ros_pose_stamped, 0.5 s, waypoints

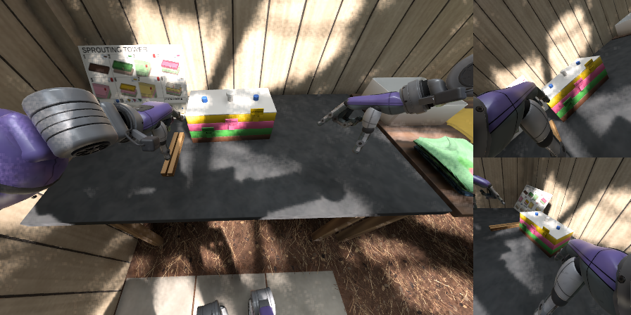R 421 -347 187, -7 30 -95, 95 31 3, 72, tips 15 -12 123, 15 105 124, 6 44 74, -10 40 66. L 505 82 189, 25 -10 -96, -90 35 -27, 72, tips 15 12 123, 15 -106 124, 7 -43 74, -10 -40 66. Base. Camera 169 -16 480, 61 -13 -78, -21 -98 0
right_pose: {position: {x: 0.4208, y: -0.3474, z: 0.1874}, orientation: {x: -0.578, y: -0.801, z: -0.103, w: 0.120}}
right_gripper: {position: 0.0715}
right_thumb: {thumb_x: 0.0152, thumb_y: -0.0121, thumb_z: 0.1228}
right_index: {index_x: 0.0149, index_y: 0.1053, index_z: 0.1238}
right_middle: {middle_x: 0.0057, middle_y: 0.0437, middle_z: 0.0740}
right_ring: {ring_x: -0.0104, ring_y: 0.0400, ring_z: 0.0659}
left_pose: {position: {x: 0.5052, y: 0.0823, z: 0.1889}, orientation: {x: -0.558, y: 0.819, z: -0.111, w: 0.075}}
left_gripper: {position: 0.0717}
left_thumb: {thumb_x: 0.0149, thumb_y: 0.0123, thumb_z: 0.1229}
left_index: {index_x: 0.0152, index_y: -0.1056, index_z: 0.1237}
left_middle: {middle_x: 0.0066, middle_y: -0.0431, middle_z: 0.0739}
left_ring: {ring_x: -0.0102, ring_y: -0.0401, ring_z: 0.0660}
base: {forward: 0.0000, left: 0.0000, turn_left: 0.000}

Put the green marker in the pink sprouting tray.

finished: true
